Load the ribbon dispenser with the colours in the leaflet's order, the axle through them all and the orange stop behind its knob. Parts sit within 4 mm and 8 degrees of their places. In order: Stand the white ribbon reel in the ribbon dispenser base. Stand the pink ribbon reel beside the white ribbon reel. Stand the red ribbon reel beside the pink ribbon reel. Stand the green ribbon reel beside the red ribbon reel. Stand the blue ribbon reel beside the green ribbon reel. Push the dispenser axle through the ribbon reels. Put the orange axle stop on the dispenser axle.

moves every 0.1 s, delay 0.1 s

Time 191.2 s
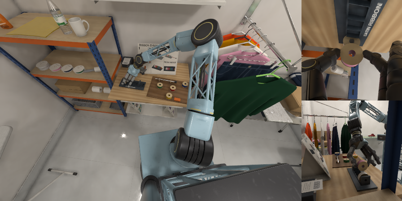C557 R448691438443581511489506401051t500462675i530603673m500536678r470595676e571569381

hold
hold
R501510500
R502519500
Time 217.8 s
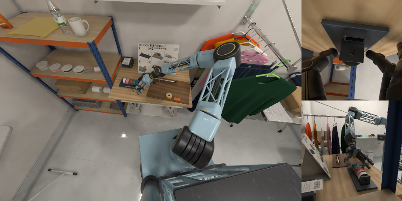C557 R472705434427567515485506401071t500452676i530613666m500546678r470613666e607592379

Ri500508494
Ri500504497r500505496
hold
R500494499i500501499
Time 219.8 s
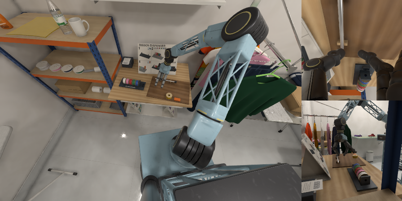C557 R530695443479598505480501402028t500473675i530621660m500524677r470622659e594554364

R538505506496502487500t500503500i500503497m500496500r500503497
R532504506497501489500t500496502i500503497m500509504r500503497
R524503504498501491500i500503497r500505496
R515502502499501493500i500503497r500503497
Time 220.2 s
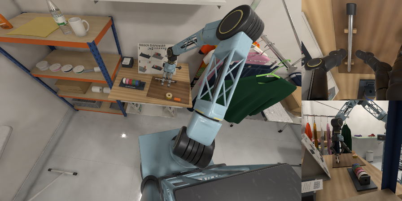C557 R546697446497600500478500402023t500475675i530617663m500522678r470618663e588553365

R507501501i500504497r500506494
hold
Rr500503497
Ri500505496
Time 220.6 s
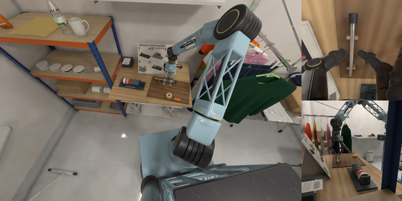C557 R548697446500600500477500403026t500474675i530619662m500524678r470619662e587553366

R500505500i500505496r500506495
R500513501i500504496
R499518501t500503500m500496500
R499517500t500504500m500495500
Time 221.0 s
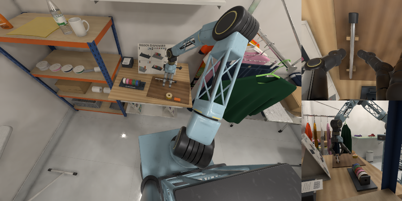C557 R548701447500600500477500403026t500474675i530622659m500524678r470623659e586554367

R500514499m500495500
R500512500t500504500m500495500
R500509500t500504500m500495500
R500505500t500504501m500495500
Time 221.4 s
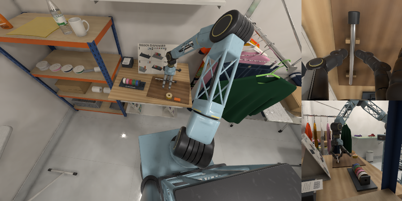C557 R548707447500600500477500403016t500479675i530620661m500518678r470625657e586558370

Rt500504501m500495500
Rt500504501m500499500
Rt500502499m500496498
R500492500t500505497i500501499m500489495r500497502
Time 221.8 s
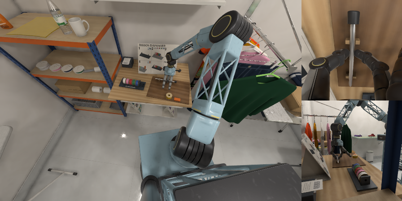C557 R548707446500600500477500403010t500483676i530620661m500516679r470625657e586558370

R500477500t500509495i500497502m500482492r500493506
R489472493t500510495i500494505m500481491r500492507
R469482481t500510496i500494505m500484493r500492506
R453495472t500510496i500496503m500486494r500492506
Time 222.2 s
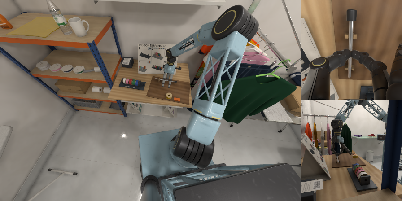C557 R544699444500600500477500403000t500487674i530614666m500506674r470618663e585554367

R447501468500499500500t500496502i500511490m500507504r500508493
R448504467m500506503
R450505469499499500500t500502500i500509493m500497500r500507495
R458508477499499500500t500499501i500506495m500503501r500504496
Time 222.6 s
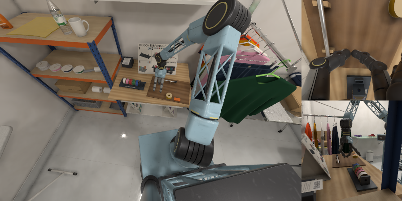C557 R523700430500600501478501402002t500485675i530621660m500510677r470622659e573547365

R470512488m500501500r500501499
R483512496t500500501m500505502r500503497
R493506500i500502498r500503497
Rm500502501r500504496
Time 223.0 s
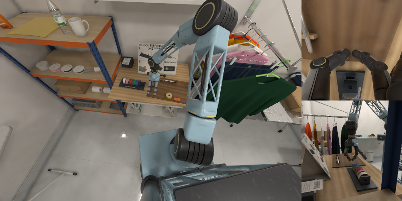C557 R511704425501600500479500402003t500485676i530623659m500511678r470622660e564548368

Rr500504496
Rr500503497
R506499503t500496500m500504500
R516497509t500493500m500507500
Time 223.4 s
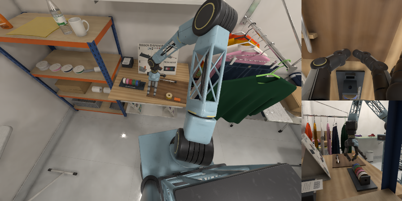C557 R512704426500600500479500402003t500486676i530623659m500512678r470621661e564548368

R528495515t500490500m500510500r500503497
R537494520t500491500m500509500
R543493524500501500500r500503497
R546492526r500503497
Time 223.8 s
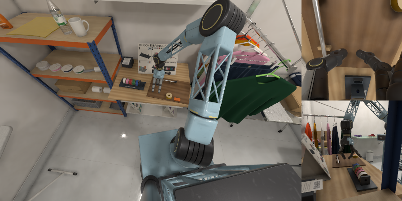C557 R524702433500600500479500402022t500476676i530623659m500522678r470619662e571549367

R545492525r500503497
R540493522r500503497
R533494518500501500500r500503497
R524496514
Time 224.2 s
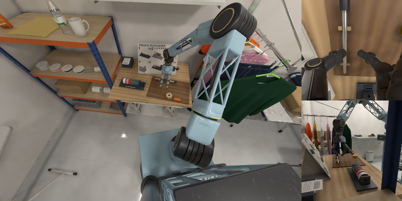C557 R542699443500600500478500402026t500474676i530623659m500524678r470617664e582552367

R515497509
R506499503
Rr500506495
R500500500
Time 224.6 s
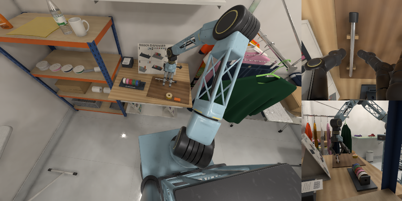C557 R548698447500600500478499403026t500474676i530623659m500524678r470615665e586553366

hold
R500504500r500505496
R500512499r500505496
R500517499t500503500i500502498m500496500r500506494
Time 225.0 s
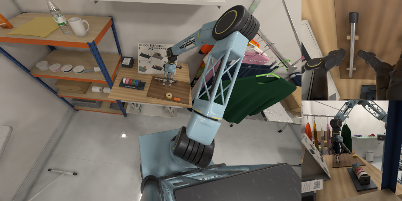C557 R548699447500600500477500403026t500474676i530623659m500524678r470619662e586554367

R500517500t500505500m500495500
R499514500m500495500
R499512500t500505500m500495500
R500510500t500505500m500495500
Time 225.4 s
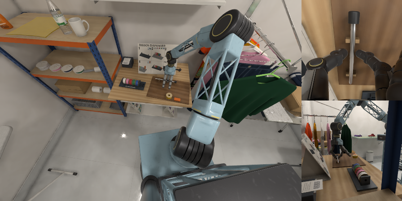C557 R548706447500600500478500403018t500478676i530622659m500519678r470620661e586557370

Rt500505500m500495500
Rt500505500m500495500
Rt500501499m500496498
Rt500507497i500500499m500486494r500503498
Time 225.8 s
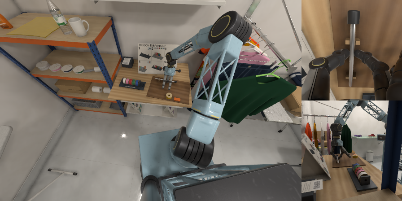C557 R548708447500600500477500403009t500483676i530622660m500515679r470619662e586559371

Rt500513494i500496503m500478489r500499501
Rt500514494i500493506m500477489r500494504
R500491500t500515494i500493505m500477489r500491507
R500477500t500515493i500495504m500476488r500492506
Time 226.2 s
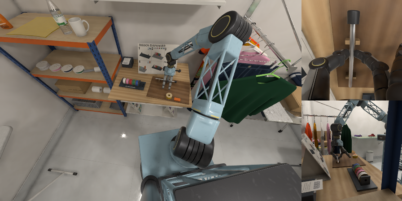C557 R548708446500600500477500403006t500484675i530614666m500513677r470616664e586559371

R489473493i500496503r500492505
R470482482i500494504r500493505
R454494473500499500500i500497502r500494504
R448501469500498500500m500475488r500494503
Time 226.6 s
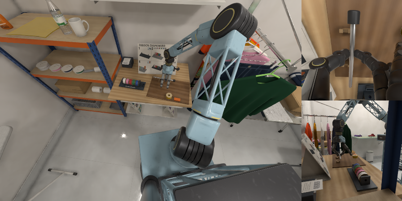C557 R539699441500600500478500403006t500485675i530608670m500513677r470608670e583552367

R448504468500498500500i500499501r500499500
R450506470r500499500
R458508478500499500500r500496502
R471512489i500501499
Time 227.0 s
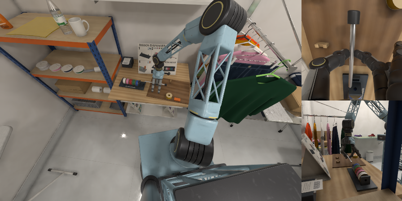C557 R518701428500600501480501402005t500485675i530607671m500513677r470604672e570547366

R484511497
R494506500i500501499r500496502
Ri500497501
Ri500495503r500497501
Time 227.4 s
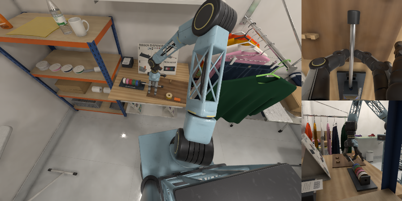C557 R512705426500600501480501402005t500485675i530607671m500513677r470598675e563548368

hold
R499500500i500494503r500498501
R497500500i500497502r500498501
R495501500
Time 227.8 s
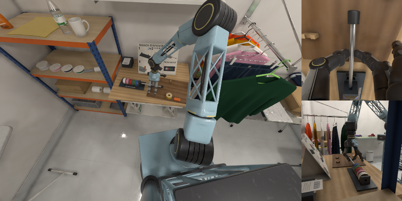C557 R512705426500600500480500402005t500485675i530601674m500513677r470596676e564548368

R494501500i500498501r500499500
R494500501i500500499
R495500501
R495500501i500499500
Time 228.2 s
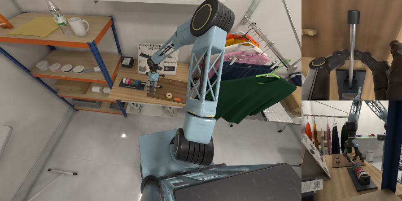C557 R509705427500600500480500402005t500485675i530599675m500513677r470594676e562549369

R495500501i500496502
R496499501
hold
hold
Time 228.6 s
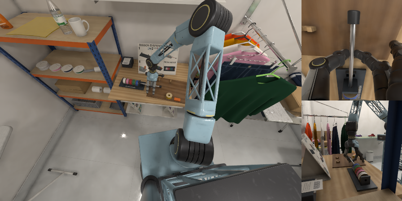C557 R507705427500600500480500402005t500485675i530596676m500513677r470594676e561550370

hold
R489499502
R479498505
R473498506
R474498505
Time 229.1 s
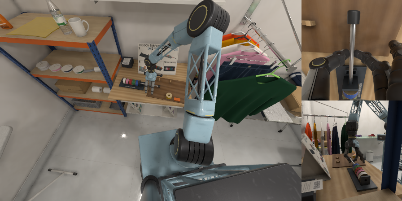C557 R503705428500600500480500402005t500485675i530596676m500513677r470594676e558550371

R475497505
R474498506
R474498506
R476499505t500511495i500499500m500481492
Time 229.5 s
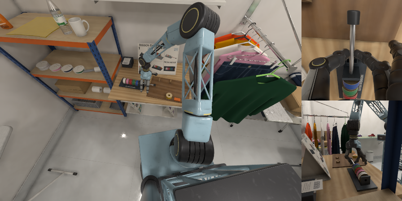C557 R492704430500600500480500402005t500485675i530596676m500513677r470594676e552553373

R481499504500500500500t500504499m500493498
R487499503t500499500i500501500m500500499
R491499502i500501500m500500499
R493498501t500499499m500500499
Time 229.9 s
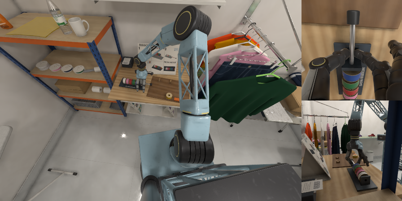C557 R483704432501600500480500402008t500483675i530595676m500515678r470594676e547556375

R496498501m500500499
R500496500t500497500m500502500
R509487498t500497500m500503500
R520478496i500509495m500504501r500510495
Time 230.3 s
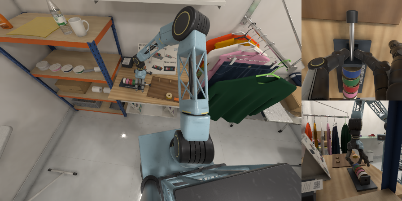C557 R482703432500600500480500402010t500482675i530596676m500515677r470594676e546556375

R536481492t500497501i500516491r500519489
R547492489t500500501i500527481m500499501r500529481
R551501489t500503501m500496500
R548506490i500514489m500495500
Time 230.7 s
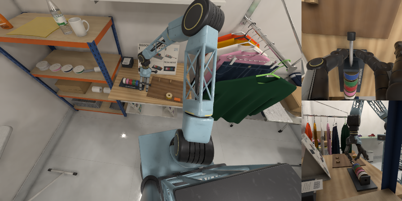C557 R495697430500600501480501402017t500479675i530611668m500519678r470612667e555548369

R532518493t500505500m500495500
R514529497t500505500m500495500
R494526501t500505500m500495500
R482513503t500505500m500495500
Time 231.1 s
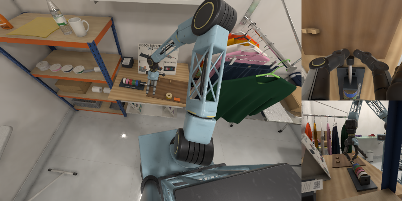C557 R509704427500600500480500402006t500484676i530625656m500513678r470625657e562548369

R477502505t500505500m500495500
R475497506t500505500
R475494505t500505498i500498502m500491496r500498501
R475492505t500503498i500493506m500494497r500493506
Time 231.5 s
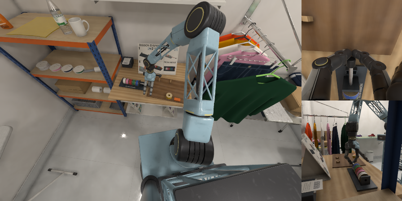C557 R501707428500600500480500402000t500488676i530625657m500509679r470625657e556552372

R475493505t500503498m500494497r500493506
R476494505t500503499m500494498r500494505
R480496504i500495504r500492506
R484498504i500495504m500495498
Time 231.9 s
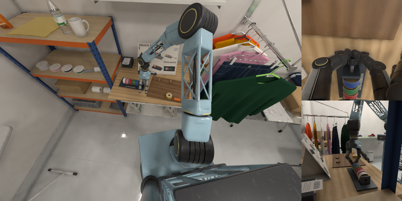C557 R490704430501600500480500402000t500489676i530619662m500508678r470618662e551553373

R489500503t500507498m500490496
R492500502t500512495i500496503m500481491r500495503
Ri500495504m500482492r500492505
Ri500493504r500492505
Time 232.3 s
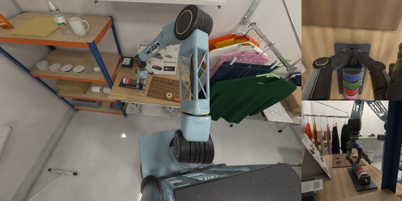C557 R485703432500600500480500402000t500489676i530614666m500507678r470612667e547555374

Ri500494504r500492505
Rr500492505
R500498499t500514493i500494503m500478488r500493504
R502486499t500517492i500495503m500474486
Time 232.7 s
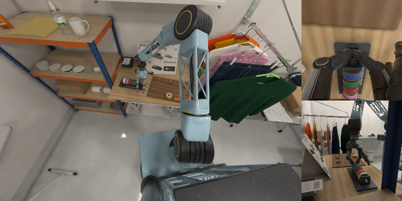C557 R484703432500600500480500402000t500489676i530607670m500507678r470602673e547555374

R507474498i500497502m500474485r500498501
R520472491t500507495i500505497m500485491r500506496
R533478483t500490499i500513491m500507498r500516490
R545490476500501500500t500480500i500514491m500524500r500516490
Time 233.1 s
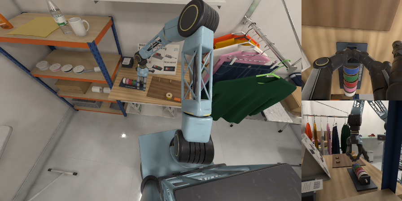C557 R488695430500600500480501402000t500490675i530604672m500507678r470599675e551548369

R551500473i500514490m500526502r500516489
R554506471t500482501i500512490m500520502r500513490
R554506471500501500500r500511492
R554505471
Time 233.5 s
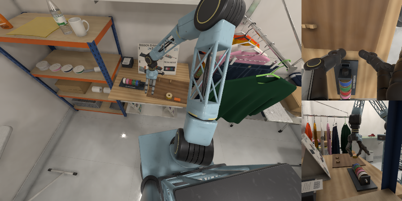C557 R509693419500600501479501402035t500472675i530621660m500530678r470618662e563539359

R553505471500501499500i500505496
R553506471500501499500
R553506471i500504496
R554505471500501500500i500501499
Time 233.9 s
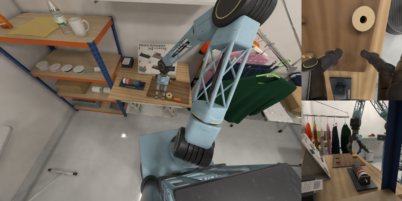C557 R533696407501600502478502403043t500466676i530624658m500532678r470624657e573532350

R553506471
R549505473500501500500
R544505475
R535504481500501499500
